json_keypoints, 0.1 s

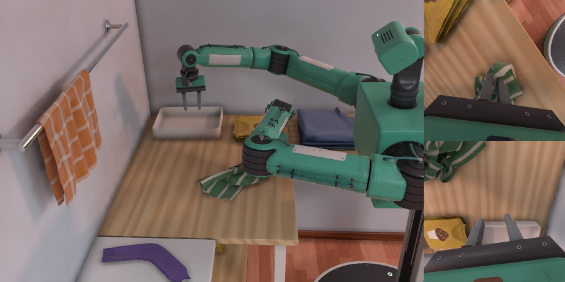R 729 -365 1003, 0 0 -100, 99 16 0, 43. L 439 -263 865, 22 -26 -94, -60 72 -34, 10. Base. Camera 459 1233 1807, 11 -85 -51, -99 -9 -6
{"right": {"points": [729.4, -365.2, 1123.2, 698.3, -369.6, 1003.3, 760.1, -359.8, 1003.2]}, "left": {"points": [412.4, -231.6, 977.3, 429.9, -252.3, 859.4, 448.0, -273.8, 869.7]}, "base": [0.0, 0.0, 0.000]}

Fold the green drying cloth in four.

{"right": {"points": [729.7, -365.3, 1123.0, 698.5, -369.8, 1003.0, 760.3, -359.9, 1002.9]}, "left": {"points": [412.1, -231.1, 964.1, 423.4, -245.0, 842.7, 454.2, -281.5, 860.5]}}
